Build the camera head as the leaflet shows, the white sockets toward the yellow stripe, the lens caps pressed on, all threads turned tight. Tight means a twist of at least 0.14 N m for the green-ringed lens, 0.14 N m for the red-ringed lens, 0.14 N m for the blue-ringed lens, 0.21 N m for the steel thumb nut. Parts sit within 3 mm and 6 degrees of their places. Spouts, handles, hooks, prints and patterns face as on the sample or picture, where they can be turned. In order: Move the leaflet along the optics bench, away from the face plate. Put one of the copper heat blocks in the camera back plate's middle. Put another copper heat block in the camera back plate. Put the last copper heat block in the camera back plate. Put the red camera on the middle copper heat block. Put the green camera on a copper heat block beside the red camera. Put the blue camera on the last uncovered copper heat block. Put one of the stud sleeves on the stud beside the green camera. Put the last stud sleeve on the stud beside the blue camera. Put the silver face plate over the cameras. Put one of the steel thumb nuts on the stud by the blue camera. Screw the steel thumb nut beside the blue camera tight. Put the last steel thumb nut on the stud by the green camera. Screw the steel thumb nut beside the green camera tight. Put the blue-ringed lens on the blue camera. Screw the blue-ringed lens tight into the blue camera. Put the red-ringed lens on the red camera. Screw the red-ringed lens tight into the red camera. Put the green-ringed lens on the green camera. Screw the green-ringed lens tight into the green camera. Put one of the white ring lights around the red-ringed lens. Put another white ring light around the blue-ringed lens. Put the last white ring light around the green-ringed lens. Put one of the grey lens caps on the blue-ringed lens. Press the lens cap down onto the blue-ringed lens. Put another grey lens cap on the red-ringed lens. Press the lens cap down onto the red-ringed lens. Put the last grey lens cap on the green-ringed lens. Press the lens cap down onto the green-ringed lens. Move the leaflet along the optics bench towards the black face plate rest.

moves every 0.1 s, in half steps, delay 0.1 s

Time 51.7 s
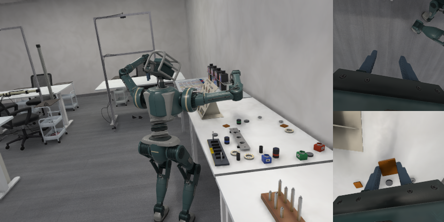C519 R626660722500600500591500541039e608625651 L442616818500600500489500401056e394587767

B500500497
B500499489
B499498477
R502500500 B499497464
B499496453
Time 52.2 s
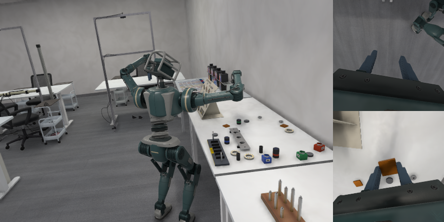C519 R628660714500600500593500537039e607625641 L449616820500600500484500401056e401587772

B499495444
B499495437
B499494431
B498494427
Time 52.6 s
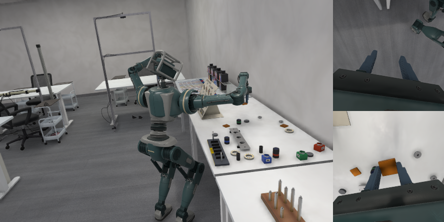C519 R634660689500600500598500522039e602625623 L473616820500600500469500405056e416587780

B498494425
B498494426
B499494429
B499494433
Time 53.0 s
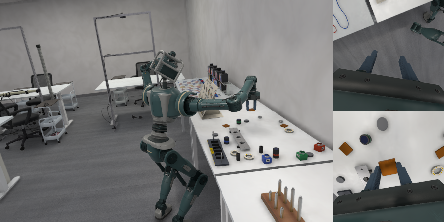C519 R634660650500600500600500499039e588625593 L508616815500600500448500414056e443587789

B499495439
B499496448
B499497458
B499497469
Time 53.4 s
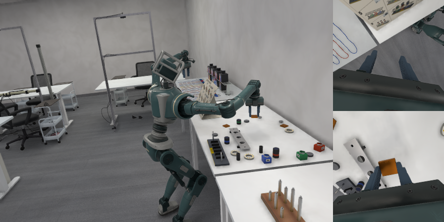C519 R628660619500600500598500480039e572625572 L535616805500600500433500426056e466587791

B500498480
B500499491
B500500493
B501499484
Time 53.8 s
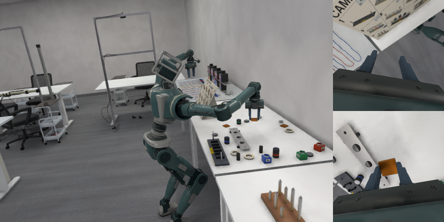C519 R624660608500600500596500474039e565625565 L545616800500600500428500430056e475587791

B501498470
B502497458
B502496448
B502495440
